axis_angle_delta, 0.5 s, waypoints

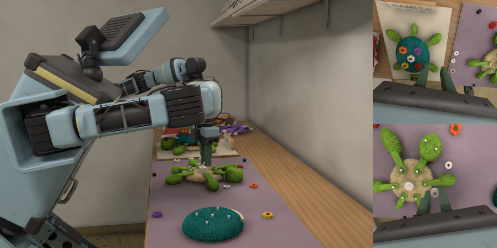R 493 -18 96, 0 -1 -100, 30 -95 1, 20. L 507 374 192, -1 -1 -100, -13 -99 1, 28. Base. Camera 352 -1102 440, 7 98 -19, 100 -8 -3

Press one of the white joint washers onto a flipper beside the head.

right position: -0.3 2.6 -1.1; rotation: 0.80 -0.59 0.10 0.4; gripper: 0.0
left position: 0.0 0.0 0.0
